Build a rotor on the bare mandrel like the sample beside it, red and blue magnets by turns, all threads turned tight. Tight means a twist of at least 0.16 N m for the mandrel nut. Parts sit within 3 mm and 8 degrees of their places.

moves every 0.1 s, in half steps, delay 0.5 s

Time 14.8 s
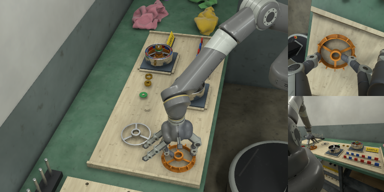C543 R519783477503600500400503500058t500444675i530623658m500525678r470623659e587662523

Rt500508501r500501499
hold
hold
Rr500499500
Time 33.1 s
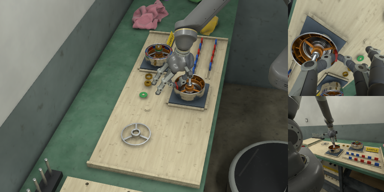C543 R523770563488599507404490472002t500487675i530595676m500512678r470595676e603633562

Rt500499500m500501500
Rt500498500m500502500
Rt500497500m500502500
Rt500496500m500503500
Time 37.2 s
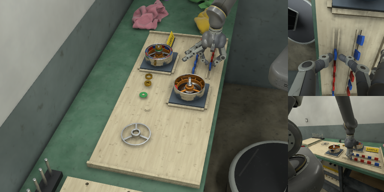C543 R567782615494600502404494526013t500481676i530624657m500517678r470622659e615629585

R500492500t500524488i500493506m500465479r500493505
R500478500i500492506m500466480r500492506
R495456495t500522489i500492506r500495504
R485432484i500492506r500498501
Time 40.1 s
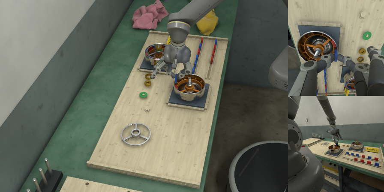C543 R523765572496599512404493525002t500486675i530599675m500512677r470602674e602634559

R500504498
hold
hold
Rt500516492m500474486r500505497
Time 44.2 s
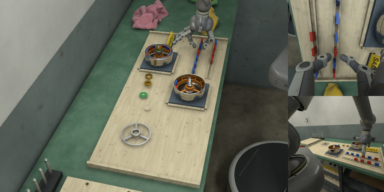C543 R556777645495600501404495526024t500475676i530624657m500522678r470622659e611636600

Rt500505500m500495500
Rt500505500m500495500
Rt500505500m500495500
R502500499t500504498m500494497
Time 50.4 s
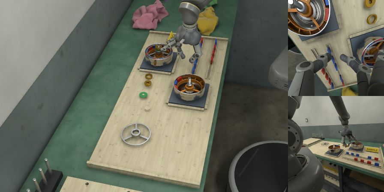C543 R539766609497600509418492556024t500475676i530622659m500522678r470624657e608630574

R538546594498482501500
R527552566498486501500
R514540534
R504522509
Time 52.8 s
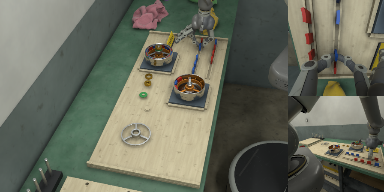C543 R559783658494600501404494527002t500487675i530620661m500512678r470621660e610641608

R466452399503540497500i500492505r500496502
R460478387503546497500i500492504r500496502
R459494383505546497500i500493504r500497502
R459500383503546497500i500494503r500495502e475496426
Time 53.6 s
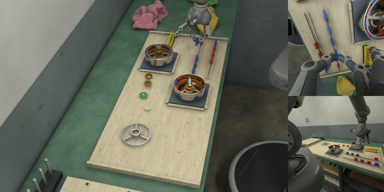C543 R552762635497600506417494555002t500487675i530601673m500512678r470605672e614629586

R464500396501542496500
R470500414500536498500
R479506443500524498500
R490510473498512500500
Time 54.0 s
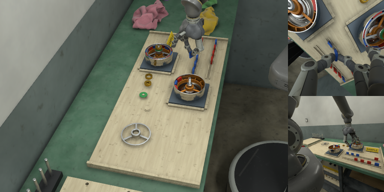C543 R543762609502600509442494581002t500487675i530595676m500512678r470600674e609629570

R498512491
hold
R500500500
hold
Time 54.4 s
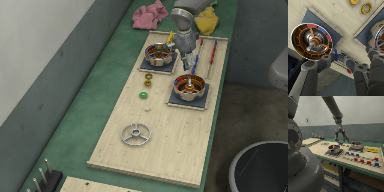C543 R535762586508599509470494595002t500487675i530595676m500512678r470596676e604632559

hold
hold
R500504500506502500500
R500510498510504500500
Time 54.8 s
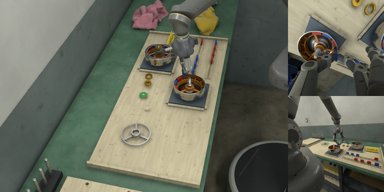C543 R533764583509599508475495597002t500487675i530595676m500512678r470596676e602634558

R501522496506504500500
R500530498
R498524501
R496512501
R498506500
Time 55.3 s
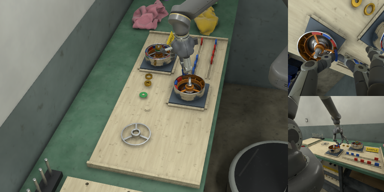C543 R533764583509599509476493597002t500487675i530595676m500512678r470596676e602634557

R500504500
R500502500
hold
hold
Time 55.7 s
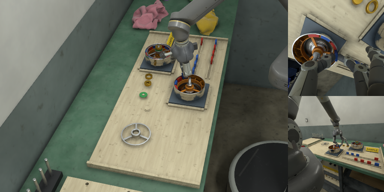C543 R533770582510599512477490597002t500487675i530595676m500512678r470596676e599637555

Rt500512495m500481491
Rt500499500m500499500
Rt500498500m500501500
Rt500497500m500502500
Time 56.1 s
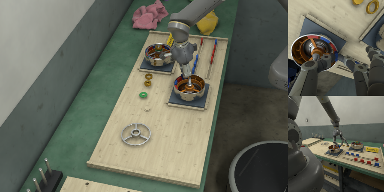C543 R533771582509599512477490597002t500487675i530595676m500512678r470596676e598637555

Rt500497500m500503500
Rt500492500i500508496m500507500r500508496
Rt500492500i500517491m500508500r500518490
R500500500i500522486m500506500r500520488
Rt500496500i500519487m500502500r500518488
R500500498502500500500t500496501i500512491r500512491
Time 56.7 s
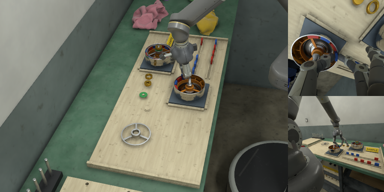C543 R533771582509599512477490597007t500484676i530595676m500515678r470596676e598637555

R500494498i500507494r500507494
R502482499t500496501i500503497r500504496
R505476503500496500500i500503497
R513478514500490502500t500499500
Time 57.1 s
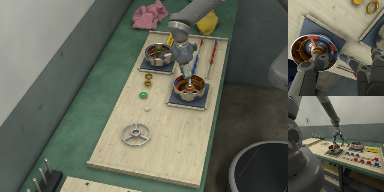C543 R533771582509599512477490597021t500478675i530610668m500522678r470611667e598637555

R527486534498478501500t500501500
R546494555498464501500i500505496
R560498573497452503500
R570500584495444505500i500502498
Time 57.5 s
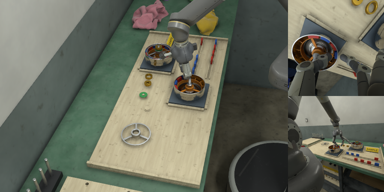C543 R533769582509599513477490597024t500475676i530621660m500522678r470623659e599636555

R575500589493440504500
R573500588493440502500
R569504585493444502500
R564512580496446501500
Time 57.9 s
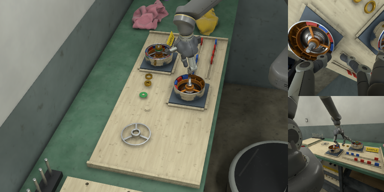C543 R538766589506599513461490592024t500475676i530623659m500522678r470624657e605631559

R562522575496450501500
R552538563496458499500
R541548550496468499500
R522540528498482500500
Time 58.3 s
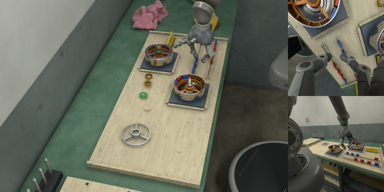C543 R554766608498600509425492566024t500475676i530625657m500522678r470624657e617625573

R509524513500492500500
R503510503
R500502500
hold
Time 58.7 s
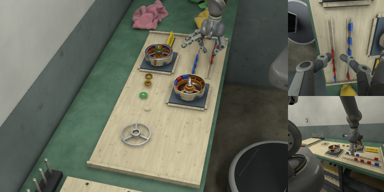C543 R568771624494600503406494534024t500475676i530625657m500522678r470624657e622625585

hold
R499514498500502500500t500506500m500494500
R499526496
R499526498t500506500m500494500
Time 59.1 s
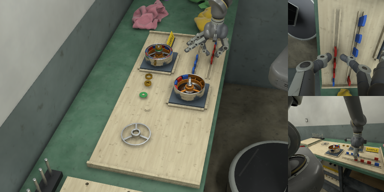C543 R571777628494600502403494525024t500475676i530625657m500522678r470624657e620628591

R500518500t500506500m500494500
Rt500506500m500494500
R500502500t500506500m500494500
Rt500501499m500498499
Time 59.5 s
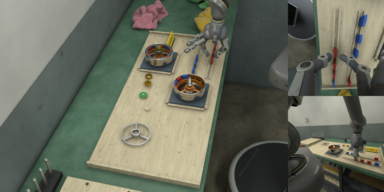C543 R571779628495600502404494526019t500478676i530625657m500520678r470624657e619628591

Rt500509496i500497503m500485493r500497503
Rt500517491i500493506m500472485r500494505
R500498500t500524488i500493506m500464479r500493506
R500484500i500492506r500492506
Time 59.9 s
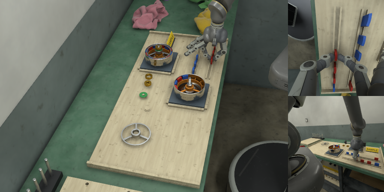C543 R571783628495600502404494526006t500484676i530625657m500514679r470624657e616630593

R499464498500504500500i500492506r500492506
R492438483500516500500i500492506r500492506
R481422468502530499500i500492505r500492505
R470432453502546499500i500492505r500492505
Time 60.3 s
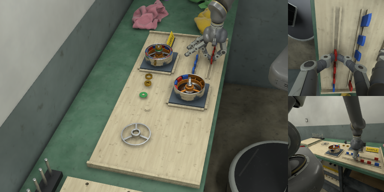C543 R570783628494600502404494526003t500486675i530620661m500512678r470621660e616630593

R461452441503558497500i500493504r500492505
R456468435503564497500i500493504r500492505
R455482433503568497500i500494503r500492504
R455494431503568497500
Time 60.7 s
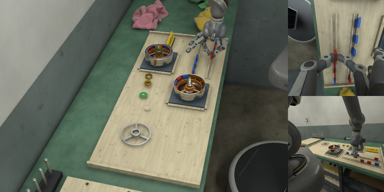C543 R569773625494600503406494534002t500486675i530611668m500511678r470611667e620627588

R454500431501570496500i500496502r500496502
R449500425501578494500i500496502r500497501
R446500418501582494500
R448500421501578496500
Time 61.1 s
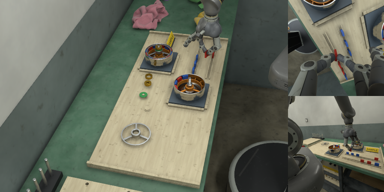C543 R560762612498600507430494572002t500486675i530602673m500511678r470602673e623623575

R453500433499570496500
R468506455499550498500
R485514478498524500500
R498510493498508500500
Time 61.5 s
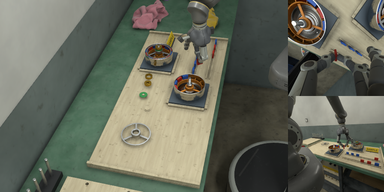C543 R550762596507600507481494598002t500486675i530597676m500511678r470596676e615626566

hold
hold
R500500500
hold
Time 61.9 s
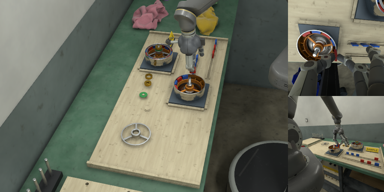C543 R541763583512599503525494597002t500486675i530596676m500511678r470595676e606631558

hold
R502504500504502499500
R502510499509504498500
R500522498
R498528500502502499500
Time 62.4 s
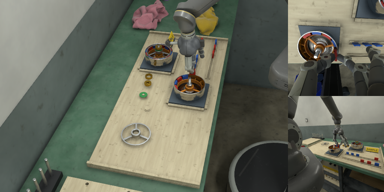C543 R541764583512599502527494596002t500486675i530596676m500511678r470595676e605632558

R497522503
R496512501e489510493
R498508500
R500506500
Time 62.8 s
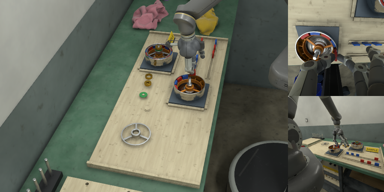C543 R541766583513599506528491595002t500486675i530596676m500511678r470595676e604632557

hold
hold
hold
Rt500512495m500481491
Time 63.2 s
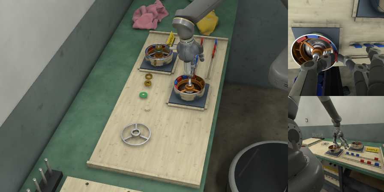C543 R541770583514599506529490595002t500486675i530596676m500511678r470595676e601635556

Rt500499500m500499500
Rt500498500m500501500
Rt500497500m500502500
Rt500497500m500503500
Rt500492500i500508496m500508500r500509496
Ri500517490m500509500r500519490
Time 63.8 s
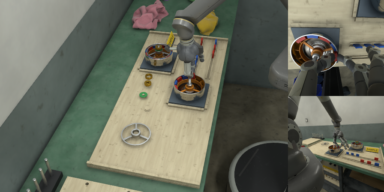C543 R541771583514599506529490595003t500486675i530596676m500512678r470595676e600635555

Ri500520487m500506500r500520488
Rt500496500i500516489r500516489
Ri500513490r500512490
R500494498t500497501r500509493
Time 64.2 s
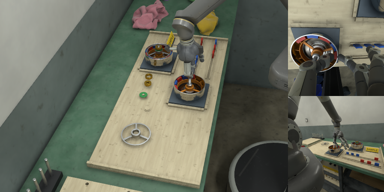C543 R541771583514599506529490595009t500482676i530596676m500514678r470595676e600635555

R500480498500498500500t500496501i500505496
R504474507500494500500i500503498
R510480519500488500500t500499500
R520490544500476502500t500501500
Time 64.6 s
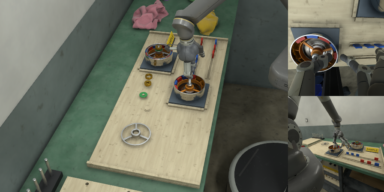C543 R541771583514599506529490595022t500477675i530617663m500522678r470617663e600635555

R534496570500462502500r500500499
R547498592499450504500
R554500606499444504500i500502498r500502498
R555500611499440504500r500503497
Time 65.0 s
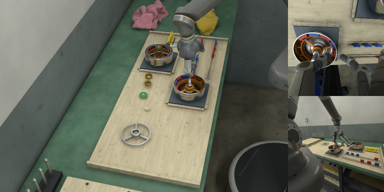C543 R541767584513599506526490596025t500474676i530625657m500522678r470624657e603634556

R553500610497440503500r500503497
R553498608497440503500r500505496
R553498608497442503500r500503497
R552500606497442503500
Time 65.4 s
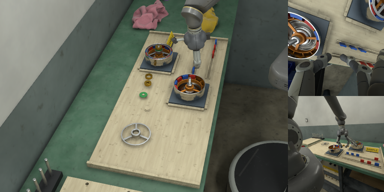C543 R549766601508599509495491599024t500475676i530623658m500522678r470621661e608630563

R550500605497442503500r500504496
R552502606498442501500
R552508606498444501500r500505496
R549522601498446501500r500505496
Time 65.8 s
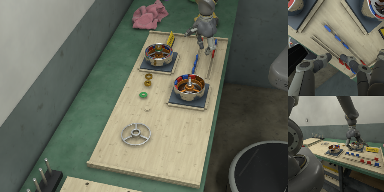C543 R561766625501600509451493587024t500475676i530623659m500522678r470621660e616626576

R540540586498454501500
R530552563498466500500r500501499
R516542535500480500500r500501499
R505524512500492500500
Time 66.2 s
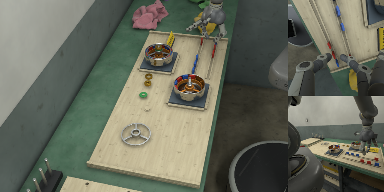C543 R573766648496600506418494557024t500475676i530623659m500522678r470621660e622627591

R503508503
hold
hold
hold
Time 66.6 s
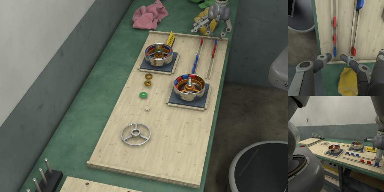C543 R581775665495600501405494529024t500475676i530623659m500522678r470624658e624633608

R499514496502498500500t500505500i500502498m500495500
R497528495
R499528496t500505500m500495500
R499518498t500505500m500495500
Rt500505500m500495500
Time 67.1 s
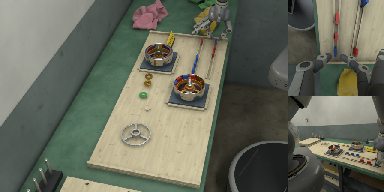C543 R581777666494600501404494528024t500475676i530623659m500522678r470623658e623635611

R500502500t500505500m500495500
Rt500505500m500494500
Rt500501500m500499500
Rt500508496i500501499m500486493r500499500
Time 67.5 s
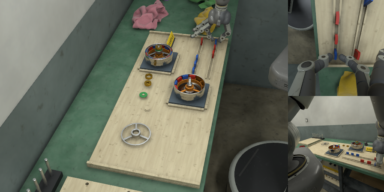C543 R581782665494600502404494527015t500479676i530622659m500518678r470623658e622637612

R500498500t500517491i500497502m500473485r500496503
R500484500t500524488i500494505m500465479r500493506
R499466498i500492506r500493505
R495440486500508500500t500522489i500494504r500495504
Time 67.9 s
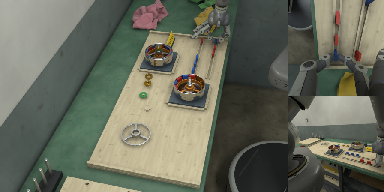C543 R581783665494600502404494527006t500484676i530622659m500513679r470623658e621637613

R489422468500522500500i500496503r500495503
R478426439500542498500i500499500r500494504
R468442414500558498500
R464466406503564497500i500501499r500494504
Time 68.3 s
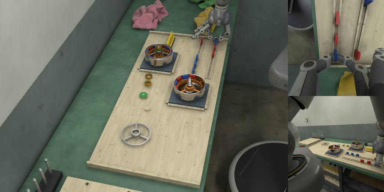C543 R581780665494600502404494527002t500486675i530615665m500511677r470615665e622637612

R466486407503564497500i500495503
R465498409501564496500i500493504r500497501
R465500409501564496500
R465500409500564498500i500496502r500499500
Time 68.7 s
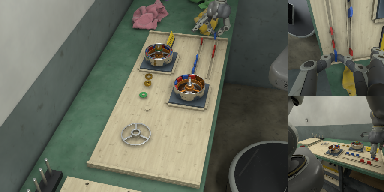C543 R577765655495600504413494548002t500486675i530607671m500511677r470608670e625629599

R464500406500566498500i500496502r500496502
R462500404499568496500r500494503
R460502397499572496500
R457502390499578496500
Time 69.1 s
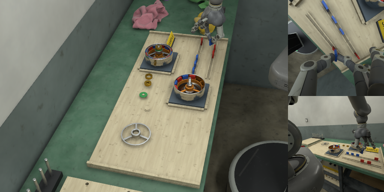C543 R569762635500600507446494584002t500486675i530603673m500511677r470603673e623625584

R458500388499580498500i500498501r500497501
R458500388499580498500
R463500402497570497500
R469500420497556497500
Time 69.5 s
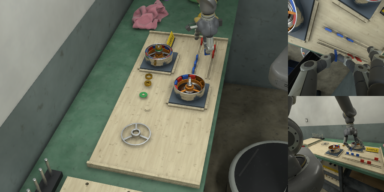C543 R561762613506600506495494600002t500486675i530599675m500511677r470598675e619625573

R480504450498538500500
R491512477498518500500
R498510493498506501500
R500504500
